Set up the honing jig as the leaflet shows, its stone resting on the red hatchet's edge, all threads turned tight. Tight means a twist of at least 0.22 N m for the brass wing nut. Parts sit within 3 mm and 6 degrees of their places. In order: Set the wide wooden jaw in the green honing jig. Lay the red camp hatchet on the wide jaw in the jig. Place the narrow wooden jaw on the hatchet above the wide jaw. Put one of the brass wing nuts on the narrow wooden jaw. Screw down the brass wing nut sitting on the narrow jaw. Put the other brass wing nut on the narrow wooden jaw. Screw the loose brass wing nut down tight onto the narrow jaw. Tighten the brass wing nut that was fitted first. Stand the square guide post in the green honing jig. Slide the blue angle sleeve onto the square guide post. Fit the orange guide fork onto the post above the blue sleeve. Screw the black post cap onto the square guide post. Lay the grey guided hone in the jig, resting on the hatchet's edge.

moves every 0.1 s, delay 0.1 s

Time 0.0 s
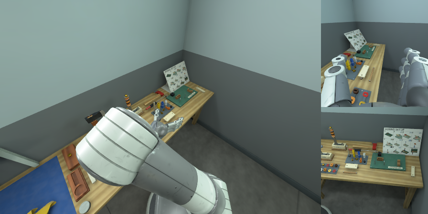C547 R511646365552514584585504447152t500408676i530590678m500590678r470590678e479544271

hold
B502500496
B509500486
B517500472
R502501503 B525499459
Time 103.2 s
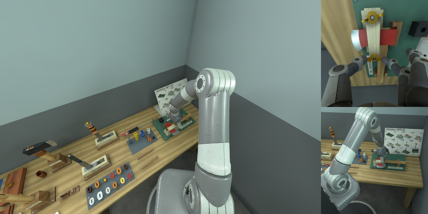C547 R532702390516598513454496589040t500467676i530595676m500531678r470595676e542554327

R508497507496500504500t500496500i500517491r500517491
R513495513493500509500i500522486r500520488
R509497518492500511500i500520487r500520486
R500499518492499511500i500514489r500513490
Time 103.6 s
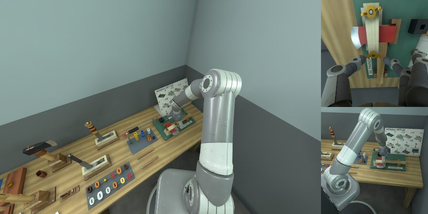C547 R535701392510599508454498589050t500462676i530609669m500535678r470609669e551556329

R488500503495497507500i500509493r500510492
R481500486498495502500e502498498
R475499485500493500500
R472500496500493500500
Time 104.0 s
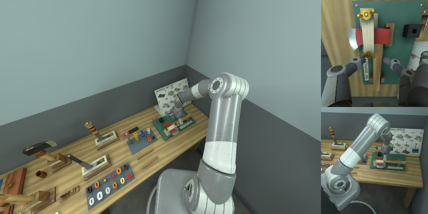C547 R531701393500600500450500586050t500462676i530624658m500536678r470623658e559561330

R475501510500494500500r500501499
R482500520500494500500
R495500524500493501500i500500499
R508500523501493501500t500503500
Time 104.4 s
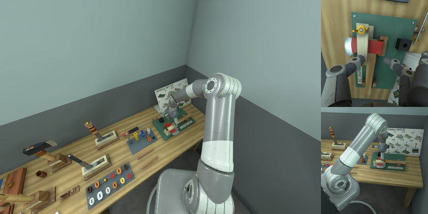C547 R521701396500600500441500581052t500460676i530624657m500536678r470624657e554563334

R520500514501493500500i500501499
R526500503500493500500t500503500
R524501489500493500500
R517501478500493500500t500499500
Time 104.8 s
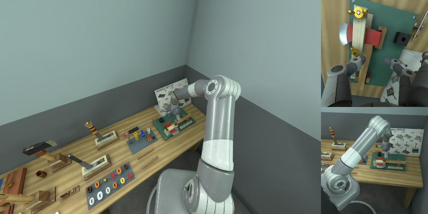C547 R527701403500600500433500574048t500464676i530625656m500536678r470624657e559567335

R503500472500493500500
R490500472500493500500t500496500
R479501481500493500500
R472500492500494500500t500497500
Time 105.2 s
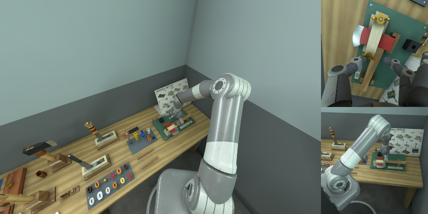C547 R529701392499600500425499566048t500464676i530625657m500536678r470624657e561561330

R473500505500494500500t500498500
R479500516500493500500
R492500523500493500500t500502500
R505500524500493500500e506515509
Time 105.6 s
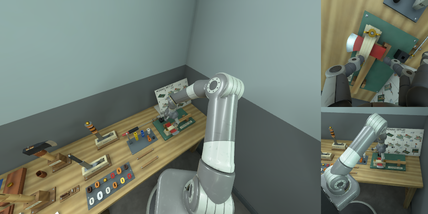C547 R519701393500600500419500558054t500458676i530625657m500536678r470624657e556563333

R517500517500493500500t500504500
R526500508500493500500t500503500
R526501493500493500500
R521501481500493500500
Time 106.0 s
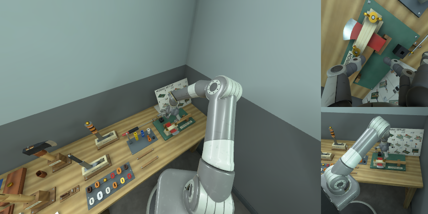C547 R524701400500600500413500549049t500463676i530625657m500536678r470624657e560567335

R509500473501494500500
R496500471500494500500t500497501
R483500478500493500500
R474500488500493500500t500497500
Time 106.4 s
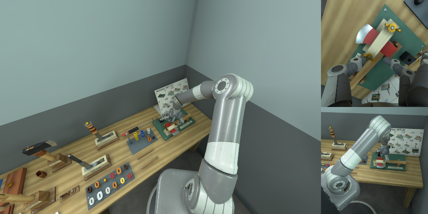C547 R528701390500600500408500540049t500463676i530625657m500536678r470624657e563562330

R473500501499493500500
R477500513499493500500
R489500522500494500500t500503499
R501500525501494500500
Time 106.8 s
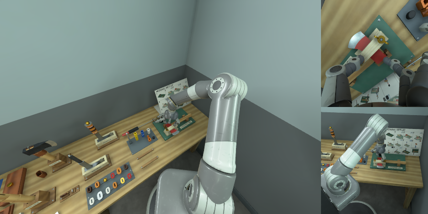C547 R518701390500600500404500529054t500458676i530625657m500536678r470624657e558563332

R515500520501493500500t500504500
R525500511500493500500t500502500
R527501498e520501495
R523501487e518494490
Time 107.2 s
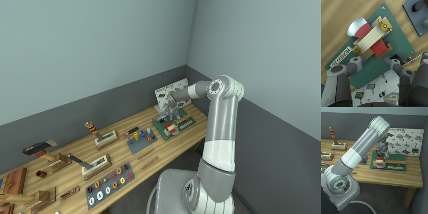C547 R522701397500600500402500520048t500464675i530625657m500536678r470624657e561566334

R512500477t500497501
R500500473500500500500
R487500478t500496501
R477500486
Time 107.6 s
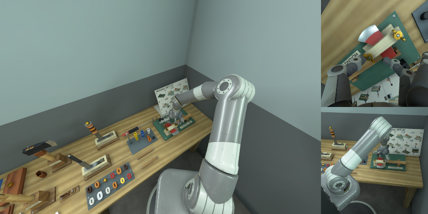C547 R528702389500600500402500518049t500463676i530625657m500536678r470624657e565562330

R473500500
R476500512t500501499
R487500522t500503499
R498500527
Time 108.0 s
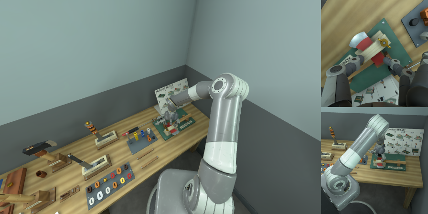C547 R518702388500600500402500519054t500458677i530625657m500536678r470624657e559563332

R512500523t500504499
R522500516
R527501502
R526501490
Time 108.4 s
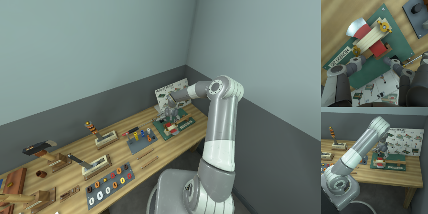C547 R521702397500600500402500519048t500464675i530625657m500536678r470624657e561567335

R515500480t500497501
R504500476t500502501m500496500
R500501483t500510501m500488500
R502502493t500499500m500488500
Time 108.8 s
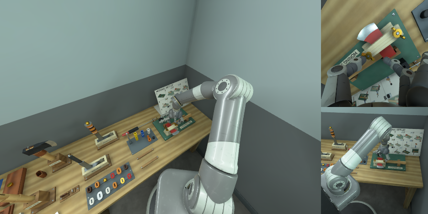C547 R528702391500600500402500518048t500464675i530625657m500535678r470624657e564563330

R504502498t500501500m500493500
R503503499t500503499i500498502m500497498r500498502
R504502501t500515496i500493506m500485494r500493506
R505501501t500522494i500493506m500476490r500493506
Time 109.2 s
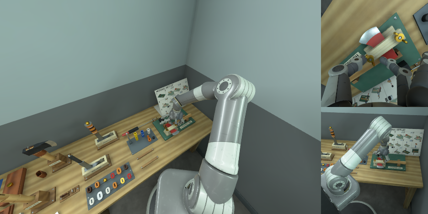C547 R529703389500600500402500518035t500466676i530625657m500524678r470624657e565563330

R505501501t500498501i500502498m500501502r500502498
R504502501t500499501i500503497m500504503r500504497
Ri500500499m500507504r500501499
R502502501t500504500i500495504m500498500r500495504
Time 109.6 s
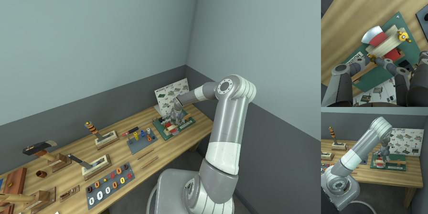C547 R531703390500600500402500519019t500474675i530622659m500516676r470622659e566563330

Rt500505499i500494505m500495499
Rt500505499i500495504m500494498r500493505
Rt500505499i500493505m500492498r500493505
Rt500506499i500492505m500491497r500492506
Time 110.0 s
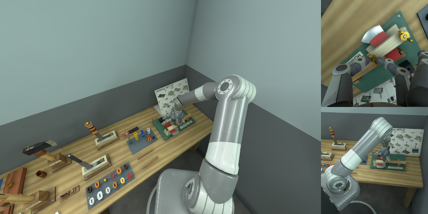C547 R532703390500600500402500519016t500477675i530617663m500517676r470617663e566563330

R500499500500502500500i500492505m500490497r500492505
R500500500500511500500i500492505r500492505e500500500
R500500500500522500500t500504499i500493504m500493498r500492505
R501500500500527500500t500502499i500493504m500496499r500492505
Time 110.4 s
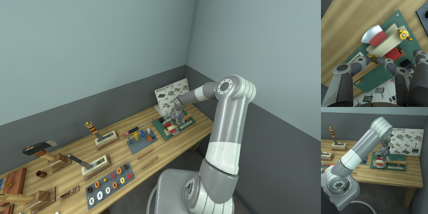C547 R531703390500600500403500526015t500477675i530608669m500516676r470607670e566563330

R500500500500527500500t500501500i500495503m500498500r500495503
R500501500500527500500t500499500i500501500m500499500r500501499
R500501500500527500500i500506497m500499500r500507496
R500501500500527500500i500509495m500500501r500511493
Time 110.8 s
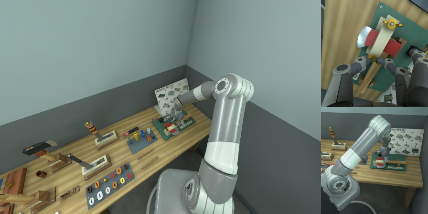C547 R532703390500600500422500563016t500477675i530602672m500517677r470601674e562562330

R500501499500526500500i500510494r500511493
R500500499500523500500t500499500i500509494m500501500r500509494
R500500499500520500500i500508495r500508495
R499501500500519500500i500506495r500506496
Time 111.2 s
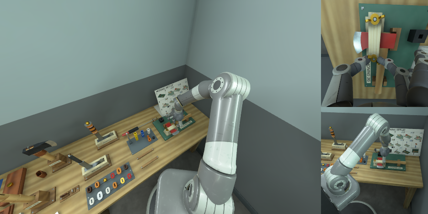C547 R532703390500600500452500587018t500476675i530613666m500518678r470613666e558560330

R499501500500518500500r500504497
R499500500500518500500t500502500i500501499m500496499r500502498
R499500499500518500500t500504499i500495504m500494498r500499501e498499500
R499500499500518500500i500492506m500493498r500497502
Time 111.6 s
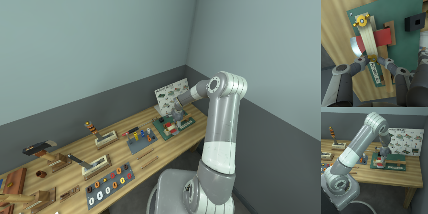C547 R532703390500600500478500598019t500475675i530618662m500518677r470619662e555559330

R499500500500519500500m500494498r500496503
R499500500500519500500t500503500i500492505m500495499
R499500500500519500500t500502500i500494504r500496503
R499500500500519500500m500496499
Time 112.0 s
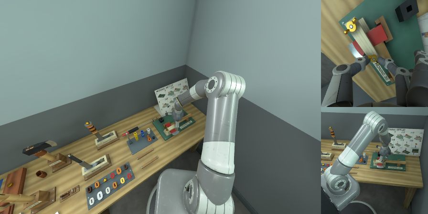C547 R532703390500600500505500600018t500476675i530611668m500518677r470614666e554559330

R499501500500519500500t500501500i500499500m500496499r500499500
R499501500500519500500i500503498m500497499r500502498
R499501500500518500500t500501500i500506496m500498499
R499501500500514500500i500508495m500499500r500503498
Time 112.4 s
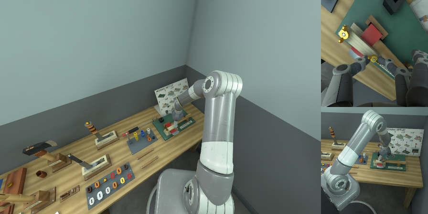C547 R532703390500600500532500595019t500476676i530607670m500518678r470612667e551558330

R499501500500510500500i500507495m500501500r500504497
Ri500506495r500504497
Rt500501500i500505496r500504497
Ri500504497r500503497
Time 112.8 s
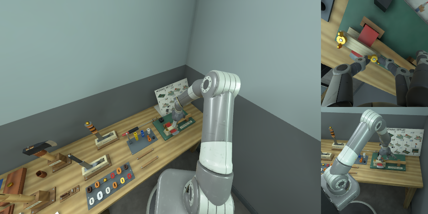C547 R532703390500600500545500589020t500476676i530615664m500520678r470616664e549558330

Ri500501499m500498500r500501499
Ri500498501m500498499r500499501
Ri500497503r500497502
Ri500497502r500497503
Rt500502500i500498502r500497502
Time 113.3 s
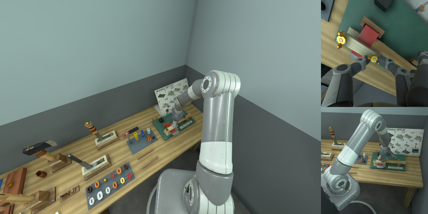C547 R532703390500600500545500589020t500476676i530617663m500520677r470617663e549558330

Rt500502499i500497502m500497499r500497502
Rt500503499i500496503m500496499
Ri500495504r500495503
Ri500495504r500495503
R499500501500501500500i500496503m500495499r500495503
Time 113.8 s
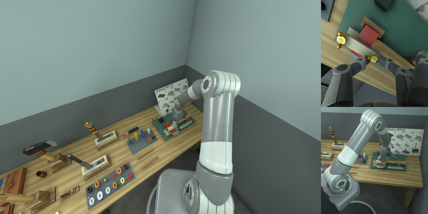C547 R532703390500600500545500589020t500476675i530612667m500520677r470613666e549558330

R499498501500496500500t500502499i500501499m500497499r500502499
R499494501500490500500t500501500i500510493m500501500r500510494
R498484500500486500500t500499500i500513490m500503500r500513491
R496476499500483500500i500512490r500512491
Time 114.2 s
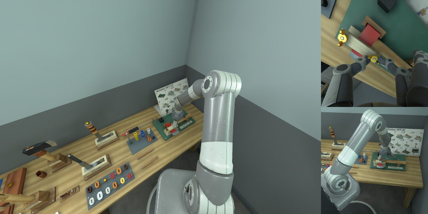C547 R532703390500600500539500592020t500476675i530610668m500519678r470611667e550557329

R493483496500476500500i500505495
R491495494500471500500i500505496
R489500493500469500500i500503497
R488500492500468500500r500502498
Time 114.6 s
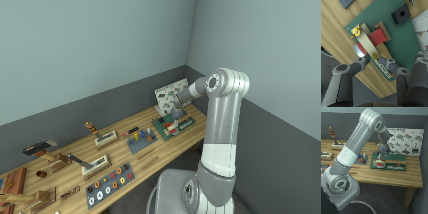C547 R529696388500600500502500600023t500475676i530619662m500522678r470623658e552554326

R489500492500468500500i500505496
R489500493500469500500i500503497
R489500493499469500500i500506494e508503501
R489500493499468500500
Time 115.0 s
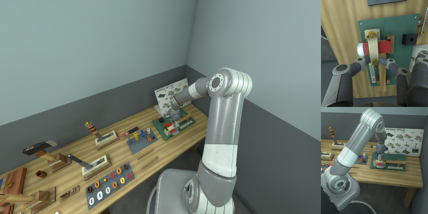C547 R524696385500600501455500589023t500475676i530620661m500522678r470623659e554554325

R489500493500468500500i500505496
R488500492500469500500
R488500492500469500500i500505496
R489501493500469500500i500504496
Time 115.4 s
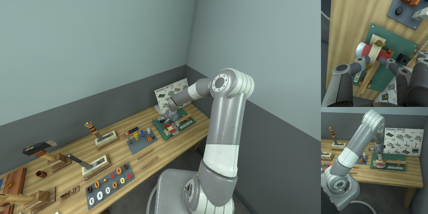C547 R519696382500600500418500557023t500475676i530621660m500522678r470623659e556554326

R489501493500468500500
R489500492500469500500
R490499493500471500500i500501499
R491500494500474500500
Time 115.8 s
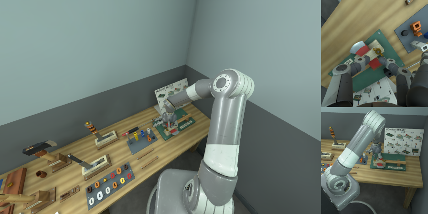C547 R514696378500600500401500511023t500475675i530624657m500522678r470623659e557555326

R493501496500481500500
R495500497500487500500e505504502
R497500498e505503501
Re502501501
